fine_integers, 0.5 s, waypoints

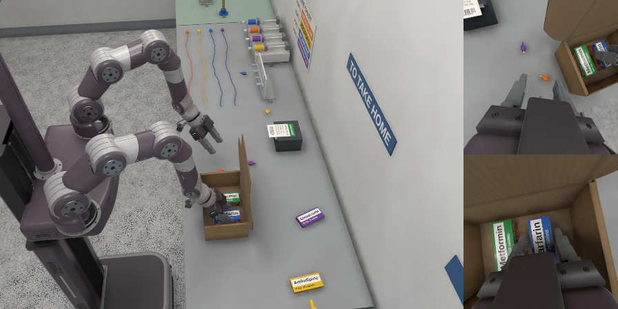R 517 -41 891, 55 0 -84, 1 -100 0, 56. L 493 229 983, 52 -29 -81, -50 -87 -1, 56. Base. Camera 440 -893 2186, 7 66 -75, 99 -10 0
51748,-4124,89054,-30086,-152,-8992,5578,49257,22859,98290,27509,-7341,9060,5580,0,0,0

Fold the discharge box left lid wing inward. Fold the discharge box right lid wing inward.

51092,-4030,94176,-29006,-2796,-9097,5578,52961,22745,102196,24291,-12083,9018,4680,-11,-10,-1
